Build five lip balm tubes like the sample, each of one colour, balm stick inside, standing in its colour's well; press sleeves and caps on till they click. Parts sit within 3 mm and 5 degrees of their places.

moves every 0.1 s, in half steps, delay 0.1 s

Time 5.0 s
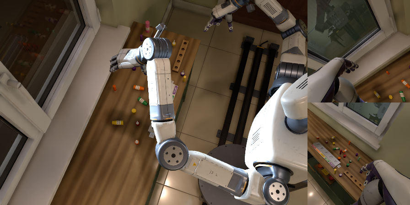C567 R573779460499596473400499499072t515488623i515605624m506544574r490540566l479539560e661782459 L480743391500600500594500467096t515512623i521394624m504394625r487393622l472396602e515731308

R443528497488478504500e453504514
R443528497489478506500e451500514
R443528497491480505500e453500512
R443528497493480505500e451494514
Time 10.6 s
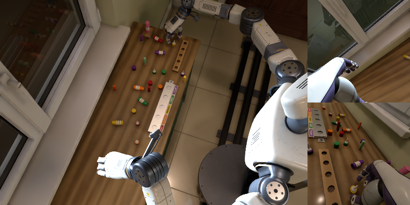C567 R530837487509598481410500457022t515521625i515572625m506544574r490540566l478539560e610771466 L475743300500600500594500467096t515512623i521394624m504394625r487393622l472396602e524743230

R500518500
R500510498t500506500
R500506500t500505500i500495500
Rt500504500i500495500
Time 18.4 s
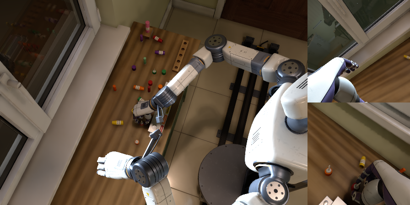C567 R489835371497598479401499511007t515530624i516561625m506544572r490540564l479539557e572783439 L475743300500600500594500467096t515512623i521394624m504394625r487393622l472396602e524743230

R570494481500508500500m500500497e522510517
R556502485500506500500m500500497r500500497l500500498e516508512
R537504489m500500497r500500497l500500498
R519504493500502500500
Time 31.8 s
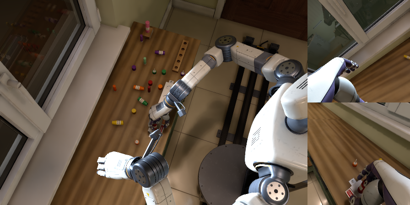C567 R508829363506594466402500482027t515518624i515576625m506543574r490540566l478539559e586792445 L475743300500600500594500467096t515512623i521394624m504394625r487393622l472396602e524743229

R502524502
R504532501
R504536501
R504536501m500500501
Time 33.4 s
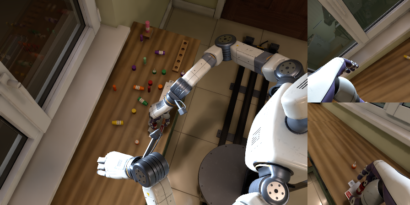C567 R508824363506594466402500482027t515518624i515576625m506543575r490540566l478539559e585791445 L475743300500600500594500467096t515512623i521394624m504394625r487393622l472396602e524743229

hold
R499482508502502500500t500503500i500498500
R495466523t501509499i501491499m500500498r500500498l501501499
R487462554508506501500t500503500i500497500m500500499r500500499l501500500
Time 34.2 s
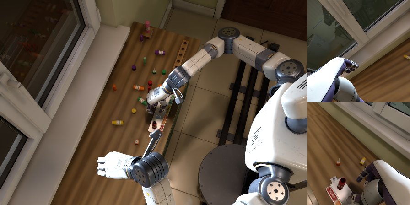C567 R503818384503598479400501492015t515526623i515568625m506543573r490540565l479539559e588783452 L475743300500600500594500467096t515512623i521394624m504394625r487393622l472396602e524743229

R473522633531522502500t501508498i501491498m500500499r500500498l500500499
R473524620526520501500t500496501i500504501m500500502r500500501l500500501
R477520602520516499500i499505501
R482518579514510500500
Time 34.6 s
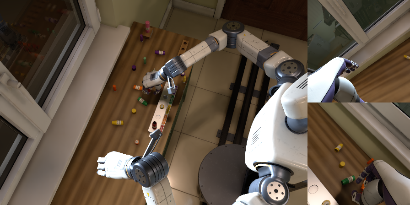C567 R498823408501600496400501505014t515526624i516567625m506543574r490540565l478539559e591780455 L475743300500600500594500467096t515512623i521394624m504394625r487393622l472396602e524743229

R489514556510506501500
R494510529i500501500
hold
hold
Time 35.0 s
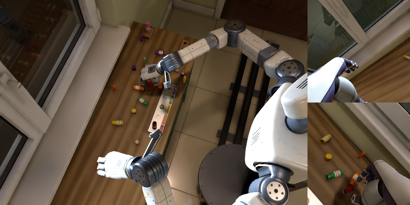C567 R496825416500600500400500508017t515524624i515569625m506543574r490540566l478539559e593779456 L475743300500600500594500467096t515512623i521394624m504394625r487393622l472396602e524743229

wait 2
R500514500
R500526500t500505500i500496500
R502534500
R500530500i500496500
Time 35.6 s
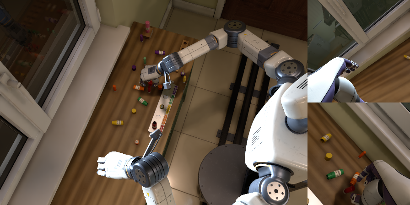C567 R496827416500600500400500508016t515525624i515569625m506543574r490540566l478539559e593780456 L475743300500600500594500467096t515512623i521394624m504394625r487393622l472396602e524743229

R500522500t500504500i500495500
R500512500t500504500
Ri500495500
R500502500t499504500i500495500
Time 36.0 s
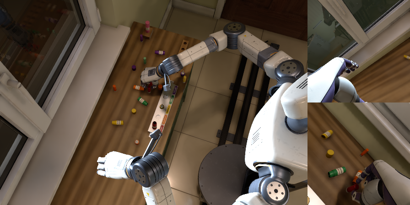C567 R496831416500600500400500508007t515531624i515563625m506543574r490540566l478539559e593782455 L475743300500600500594500467096t515512623i521394624m504394625r487393622l472396602e524743229

Rt500504500i501495500
Rt500504500i501495500
Rt501503499i501496499
R501492494t501508497i501491496m500500497r500500498l501500498
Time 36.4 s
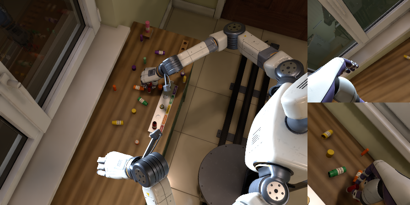C567 R496831416500600500400500508003t515533625i516560626m506543574r490540566l478539559e593782455 L475743300500600500594500467096t515512623i521394624m504394625r487393622l472396602e524743229

R502476484t501513495i502486494r500500497
R505456463500502502500t501514495m500500497l501500497
R508444434500504502500m500500497r500500497e471484492
R510440408500504500500m500500497r500500497l501500498
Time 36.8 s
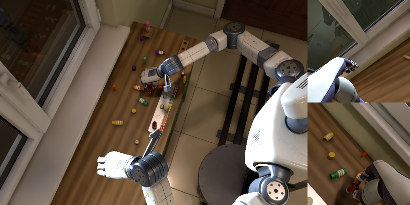C567 R497826412500600500400500509002t515534624i516558625m506543571r490540563l479539557e591781455 L475743300500600500594500467096t515512623i521394624m504394625r487393622l472396602e524743229

R512440390500506498500m500500497l501500498
R515446381500506498500m500500497r500500497l500500498
R517448379500508500500
R517456383500506500500t502513496m500500497r500501497l500500498
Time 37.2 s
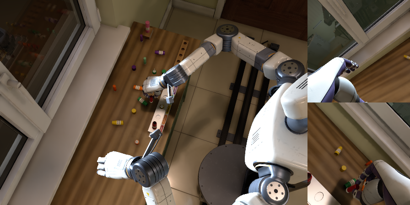C567 R499816393500600500401500512002t515534624i516558625m506544568r490540560l479539555e582780449 L475743300500600500594500467096t515512623i521394624m504394625r487393622l472396602e524743229

R514464389500506500500e431492436
R510478408m500500497r500501498l500501498
R507494432
R507506459
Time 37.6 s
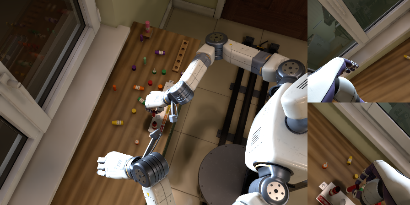C567 R502809372499600500401499516002t515534624i516558625m506544565r490541557l479540552e570779438 L475743300500600500594500467096t515512623i521394624m504394625r487393622l472396602e524743229

Rt502514496i502488496m500501498r500501499l500501499
hold
hold
Rr499502499l500501500
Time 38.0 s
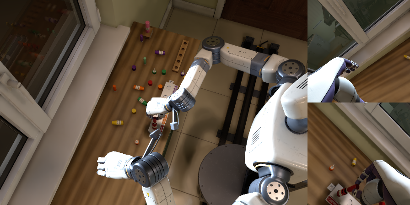C567 R503810367500600500401500516002t515535624i516558625m507545563r490542556l478541551e567780435 L475743300500600500594500467096t515512623i521394624m504394625r487393622l472396602e524743229

R498502500
R498508500
R498514500
R500520500
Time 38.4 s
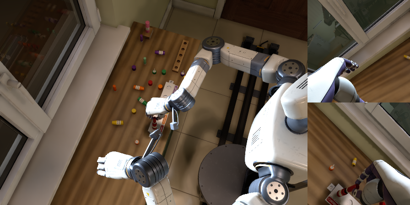C567 R503811367500600500401500516002t515535624i516559625m507545562r490543556l478542551e567780435 L475743300500600500594500467096t515512623i521394624m504394625r487393622l472396602e524743229

R500526500
R500540500
R500554500
R500554500
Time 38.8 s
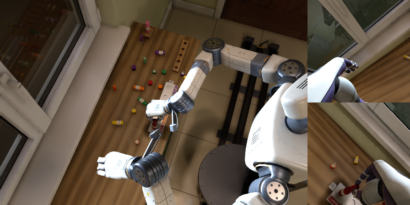C567 R503817367500600500401500516002t515535624i516559625m507545562r490543556l478542551e569783434 L475743300500600500594500467096t515512623i521394624m504394625r487393622l472396602e524743229

R500542500t502510497i501490497
R500524500t501503499i501497499
R500512502t500499500i500501500
R500504500t500497500i500503500
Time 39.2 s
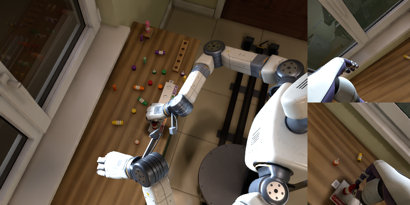C567 R503824367500600500401500516003t515534624i516559625m507545562r490543556l478542551e571787434 L475743300500600500594500467096t515512623i521394624m504394625r487393622l472396602e524743229

Rt500495500i499505500
Rt500494500i499506500m500499505r500498504l501498503
Rt500495500m500499504l500499503
Rm500499507r500498507l500499504
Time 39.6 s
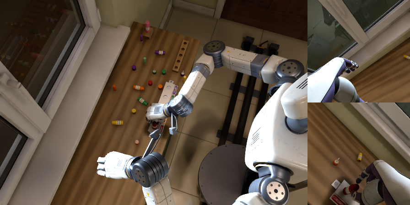C567 R503824367500600500401500516011t515529624i515565626m507544565r490542558l478541553e571787434 L475743300500600500594500467096t515512623i521394624m504394625r487393622l472396602e524743229

R499500510t500493500i500507500m500500504r500500504e503492510
R498502531500498500500i500506500r500500502l501498504
R495506557500494500500m500500502r500500502
R494510581500488500500m500500502l501499503
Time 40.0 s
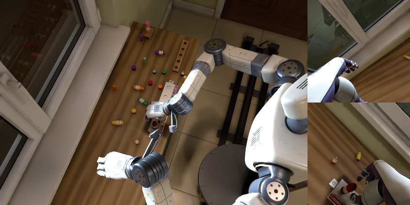C567 R502825372500600500401500515021t515522624i515572626m507544570r490541563l478539558e573786438 L475743300500600500594500467096t515512623i521394624m504394625r487393622l472396602e524743229

R493512598500484500500m500500504r500500502
R492512606500482500500r500500502
R492514608500480500500e562476560
R492514608500480500500e560472555
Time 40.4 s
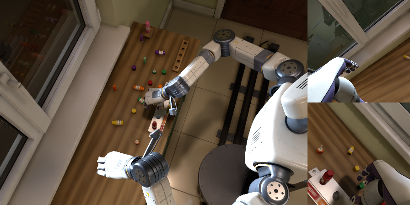C567 R501827389500600500400500505022t515521624i515573626m507543574r490541565l479539559e582784447 L475743300500600500594500467096t515512623i521394624m504394625r487393622l472396602e524743229

R492512608500480500500e555472547
R492512610500480500500e552476540
R492512606500480500500e545478533
R493514602500482500500
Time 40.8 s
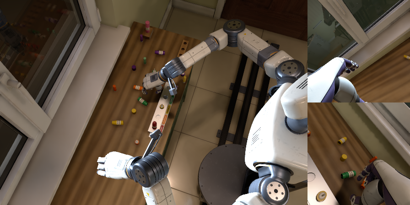C567 R499829410500600500400500491022t515521624i515573626m507543574r490541566l479539559e592779456 L475743300500600500594500467096t515512623i521394624m504394625r487393622l472396602e524743229

R493514588500486500500
R495514567
R497510541500496500500
R498506518
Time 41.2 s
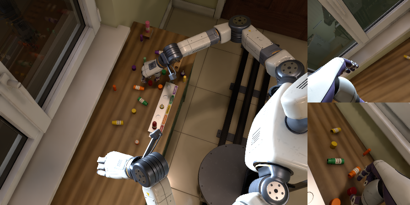C567 R498832426500600500401500483022t515521624i515573626m507543574r490541566l479539559e598776460 L475743300500600500594500467096t515512623i521394624m504394625r487393622l472396602e524743229

hold
hold
hold
R502516500
R502530500
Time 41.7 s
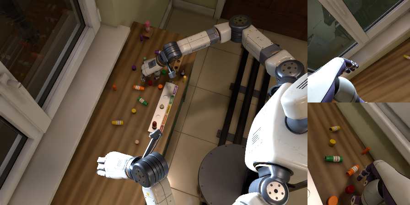C567 R498832427500600500402500482022t515521624i515573626m507543574r490541566l479539559e598776460 L475743300500600500594500467096t515512623i521394624m504394625r487393622l472396602e524743229

R500540500
R498534500500498502500t500504500i500494500
R500524500
R500514500t500504501i500494500
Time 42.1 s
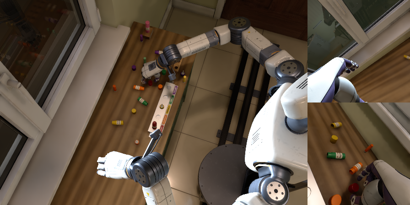C567 R498839427500600500402500482021t515522624i515572626m507543574r490541566l479539559e598779459 L475743300500600500594500467096t515512623i521394624m504394625r487393622l472396602e524743229

Rt500504501i500494500
Rt500504500i500494500
Rt500506500i500494500
Rt500506500i501493500
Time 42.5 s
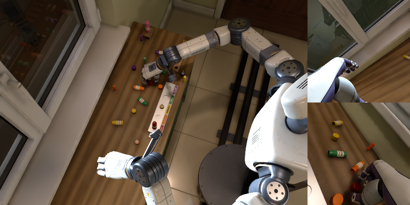C567 R498840427500600500402500482011t515527625i515563626m507543574r490541566l479539559e599780459 L475743300500600500594500467096t515512623i521394624m504394625r487393622l472396602e524743229

Rt500501499i500497499
R501492494t501507498i502491497m500500499r500500499
R502476484500502500500t501514495i502486494m500500497r500500497l500500498
R503458461500504500500t502519494i503483494l501500497
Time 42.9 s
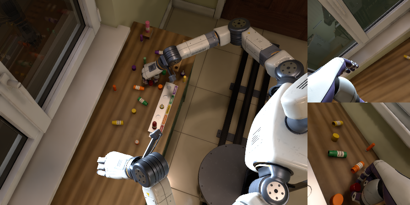C567 R498840427500600500402500482009t515528625i515561626m507544574r490541565l479539559e599780459 L475743300500600500594500467096t515512623i521394624m504394625r487393622l472396602e524743229

R504448437500506500500i503484494m500500497r500500497
R507448410500508500500m500500497r500500497l501501497e473490491
R508448392500510500500m500500497
R509452384500510500500i502483494m500500497r500500497l500500498
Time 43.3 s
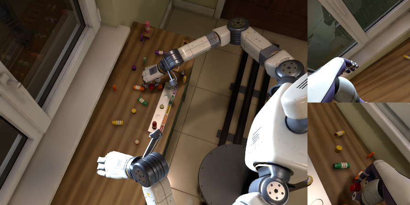C567 R499831416499600500401500485007t515530624i517560625m507544570r490541562l479539556e596778458 L475743300500600500594500467096t515512623i521394624m504394625r487393622l472396602e524743229

R509454380498510500500m500500497r500501497l500500498
R509458380500510500500
R508460378500512502500m500500497r500501497l500501498
R507466384500510500500e431502447
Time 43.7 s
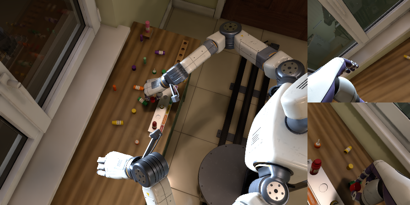C567 R501822393499600500400499492007t515530624i516560626m507544566r490541558l479540553e586779452 L475743300500600500594500467096t515512623i521394624m504394625r487393622l472396602e524743229

R508472392500508500500
R507484410500506500500m500501498r500501499l500501499
R505498433
R503508461500502500500
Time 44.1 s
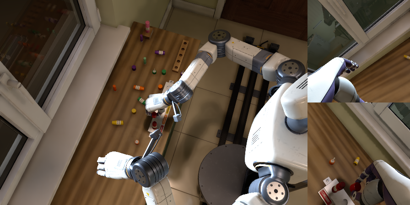C567 R502817372498600500400498498007t515530624i516560626m507544564r490542556l478541552e574780442 L475743300500600500594500467096t515512623i521394624m504394625r487393622l472396602e524743229

hold
R500502498
R500500500
hold
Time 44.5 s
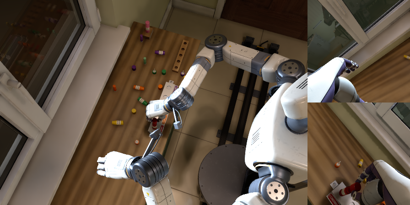C567 R503818367498600500400498499008t515530624i516560626m507545563r490542556l478541551e571782438 L475743300500600500594500467096t515512623i521394624m504394625r487393622l472396602e524743229

hold
R500510500500500502500
R500518500502500502500
R500522500502500502500
R500520500
R500520500
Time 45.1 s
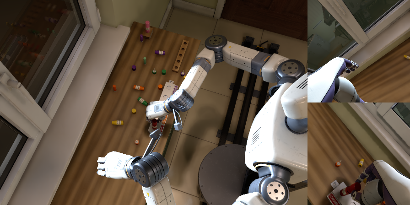C567 R502820367497600501400497499008t515530624i516560626m507545563r490542556l478541551e572783438 L475743300500600500594500467096t515512623i521394624m504394625r487393622l472396602e524743229

R500518500t502513497i502487496
R500512500t501504499i501495499
R500508500t500499500i500501500
Rt500497500i500503500
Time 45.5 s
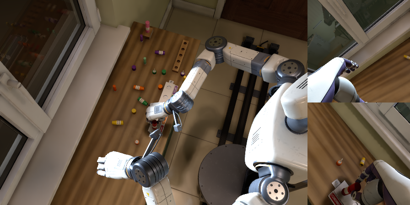C567 R502824367497600501400497499008t516529624i516561626m507545563r490542556l478541551e573785438 L475743300500600500594500467096t515512623i521394624m504394625r487393622l472396602e524743229

Rt500495500i500505500
Rt499493500i499509499m500499505r500500503l500500503
Rt499496500m500499506r500499504l500499503
Rt500499500i499504500m499500507r500498507l501498506
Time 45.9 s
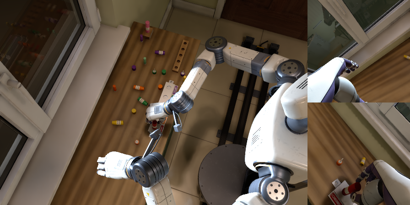C567 R502824367497600501400497499018t515523624i516568625m507544565r490542558l478541552e573785438 L475743300500600500594500467096t515512623i521394624m504394625r487393622l472396602e524743229

R502500498494500501500t500495500i500506500m499500506r500499504l501499503
R505504493484500498500m500500505r500500503l500500503
R511506489471500498500i500504500m500499503r500500502l500500502e527514519
R515506488463500497500m500500502
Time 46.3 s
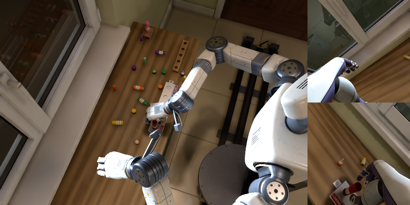C567 R503824367497600497400497499025t515519624i515574625m506544572r490541563l478540557e574786439 L475743300500600500594500467096t515512623i521394624m504394625r487393622l472396602e524743229

R517504488459500497500r500500502
R519504488461500497500r500500502l500500501
R515506490469500498500
R507512493r500499501
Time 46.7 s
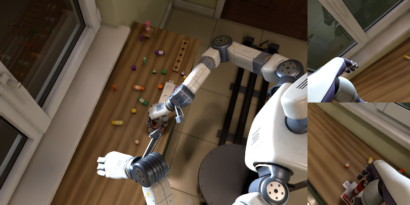C567 R506825363500595470400499500027t515518624i515576625m506544574r490541566l478540559e583791443 L475743300500600500594500467096t515512623i521394624m504394625r487393622l472396602e524743229

R502518500l501499501
R502522500
R502524500
R504530499
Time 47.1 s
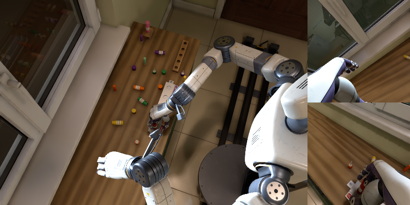C567 R507827362499594466400499500027t515518624i515576625m506544574r490540566l479539560e584792444 L475743300500600500594500467096t515512623i521394624m504394625r487393622l472396602e524743229

R504534499
R504534501
R506534501m500499502
R506534501
